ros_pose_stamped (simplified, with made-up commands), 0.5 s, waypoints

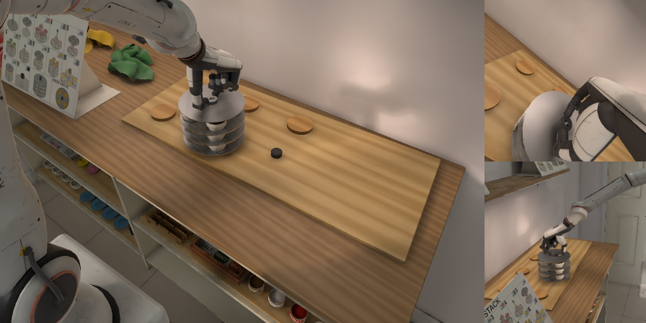R 647 137 989, 1 -2 -100, 100 1 1, 13, tips 24 41 155, 25 87 157, 9 64 89, -14 61 80, -31 59 72. Base. Camera 55 -348 1514, 60 39 -70, 55 -83 1
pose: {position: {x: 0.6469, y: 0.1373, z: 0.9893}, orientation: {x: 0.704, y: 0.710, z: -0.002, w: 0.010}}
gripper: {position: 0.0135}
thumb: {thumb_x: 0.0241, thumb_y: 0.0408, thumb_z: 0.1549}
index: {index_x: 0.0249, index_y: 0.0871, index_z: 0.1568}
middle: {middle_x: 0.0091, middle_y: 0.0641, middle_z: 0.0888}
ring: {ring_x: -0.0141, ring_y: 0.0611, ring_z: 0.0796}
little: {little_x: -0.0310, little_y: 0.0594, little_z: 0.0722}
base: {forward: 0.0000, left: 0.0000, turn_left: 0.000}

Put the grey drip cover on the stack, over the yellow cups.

pose: {position: {x: 0.6474, y: 0.1372, z: 0.9833}, orientation: {x: 0.704, y: 0.710, z: -0.002, w: 0.010}}
gripper: {position: 0.0000}
thumb: {thumb_x: 0.0253, thumb_y: 0.0576, thumb_z: 0.1488}
index: {index_x: 0.0279, index_y: 0.0710, index_z: 0.1486}
middle: {middle_x: 0.0092, middle_y: 0.0645, middle_z: 0.0887}
ring: {ring_x: -0.0143, ring_y: 0.0615, ring_z: 0.0793}
little: {little_x: -0.0304, little_y: 0.0593, little_z: 0.0722}
base: {forward: 0.0000, left: -0.0003, turn_left: 0.000}
